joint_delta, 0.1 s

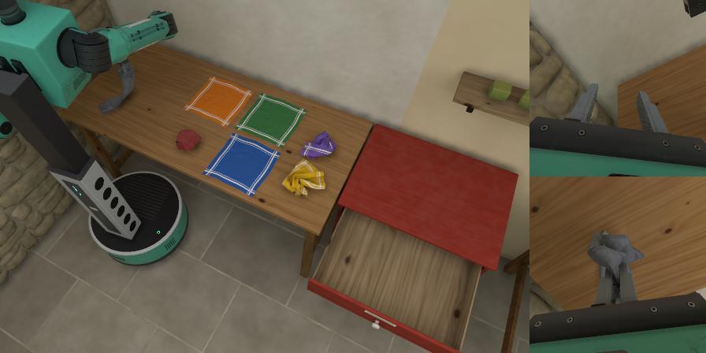R joints 69 8 -111 90 -112 68 -64, 453 57 991, -1 0 -100, -43 -90 1, 7. L joints -33 3 -1 111 153 -8 169, 434 240 1030, 99 -9 -10, -14 -76 -63, 55. Torso joints 937. Base. Camera -707 -1181 2385, 48 20 -85, 33 -94 -4

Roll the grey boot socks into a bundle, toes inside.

R504483508457519496452501 L501518480497500497504500 B500500500
